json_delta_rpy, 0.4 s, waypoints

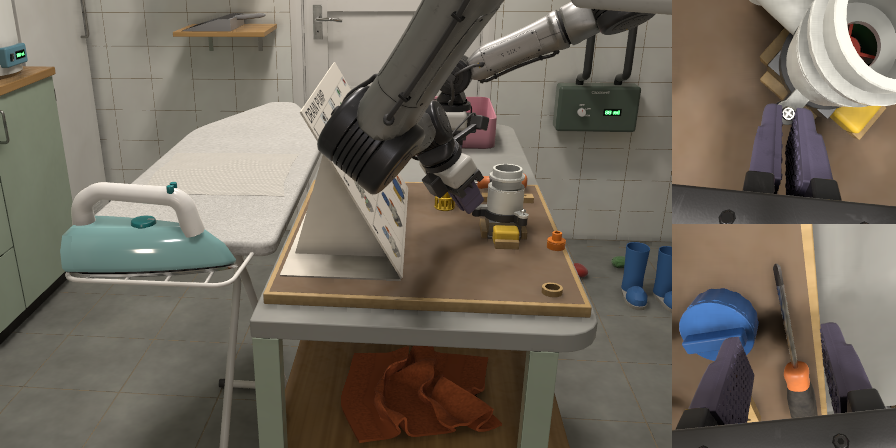R 583 -243 83, 0 0 -100, 70 -72 0, 50. L 392 -81 81, -14 -56 -82, -97 24 1, 8. Base. Camera -378 854 523, 72 -59 -38, -64 -77 -1

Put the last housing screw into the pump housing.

{"right": {"position": {"x": -0.2, "y": 0.0, "z": -0.1}}, "left": {"position": {"x": -0.1, "y": 0.2, "z": -0.8}, "rotation": {"roll": 0.2, "pitch": -0.1, "yaw": 0.0}, "grip": 0.00}}
